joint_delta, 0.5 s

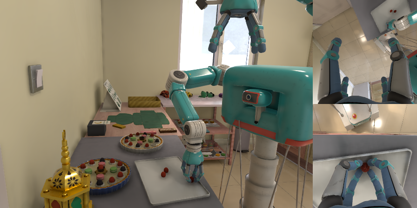R joints 89 20 -106 85 92 -57 58, 421 -33 782, 0 0 -100, 91 41 0, 21, tips 0 -17 123, 18 0 123, 0 18 123, -17 0 123. L joints 124 43 -88 44 -62 115 -59, 523 220 1296, 0 0 -100, 0 -100 0, 126, tips 0 73 123, 73 0 123, 0 -73 123, -73 0 123. Torso joints 444. Base. Camera 952 605 1272, -47 -85 -21, -88 48 2

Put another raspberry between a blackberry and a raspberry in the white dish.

R500500500500500500500481t500505498i492500498m500493498r507500498
